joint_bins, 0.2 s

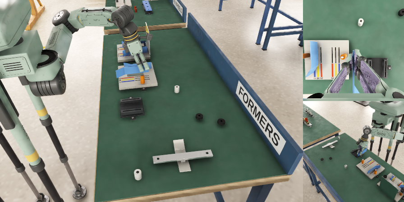R joints -83 105 65 126 -106 -88 137, 622 90 137, 28 -3 -96, -8 -100 1, 3. Torso joints 616. Base. Camera 478 -838 687, 14 77 -63, 98 -21 -4

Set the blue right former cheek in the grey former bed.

126 125 132 105 133 122 153 0 127 128 128 128
